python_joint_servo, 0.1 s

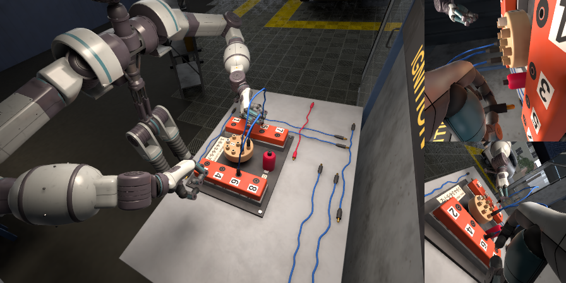R joints 42 86 -51 121 125 -37 -90, 497 -302 191, 40 22 -89, -3 97 23, 6, tips 24 39 133, 26 77 135, 8 54 93. L joints 55 69 -83 129 -36 -22 32, 565 148 152, 91 -7 -41, 0 98 -17, 0, tips 22 -45 131, 28 -73 135, 9 -55 79. Torso joints 562. Base. Camera 799 -596 807, -43 57 -70, 87 48 -14
right.servo_j([0.739, 1.499, -0.896, 2.120, 2.190, -0.646, -1.573])
right.gripper.move(0.006)
right.move_thumb(0.024, 0.039, 0.133)
right.move_index(0.026, 0.077, 0.135)
right.move_middle(0.008, 0.054, 0.093)
left.servo_j([0.966, 1.206, -1.447, 2.260, -0.636, -0.376, 0.557])
left.gripper.move(0.000)
left.move_thumb(0.022, -0.045, 0.131)
left.move_index(0.028, -0.073, 0.135)
left.move_middle(0.009, -0.055, 0.079)
torso.move(0.562)
base.move(0.000, 0.000, 0.000)

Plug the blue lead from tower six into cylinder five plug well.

right.servo_j([0.739, 1.498, -0.897, 2.119, 2.190, -0.647, -1.573])
right.move_index(0.027, 0.077, 0.135)
left.servo_j([0.958, 1.203, -1.440, 2.256, -0.651, -0.378, 0.563])
left.move_thumb(0.029, -0.072, 0.115)
left.move_index(0.034, -0.045, 0.116)
